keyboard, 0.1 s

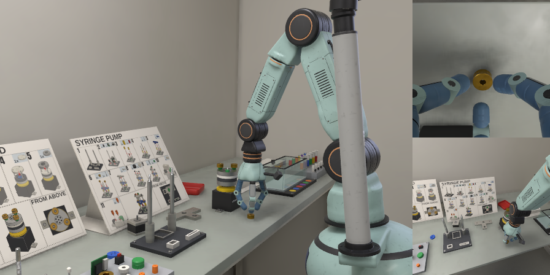R 150 404 1317, 0 100 0, -88 0 -48, 27, tips 0 -22 147, 19 11 147, -19 11 147. Base. Camera 1340, 0 13 99, 100 -1 0

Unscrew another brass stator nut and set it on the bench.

> r19 e5
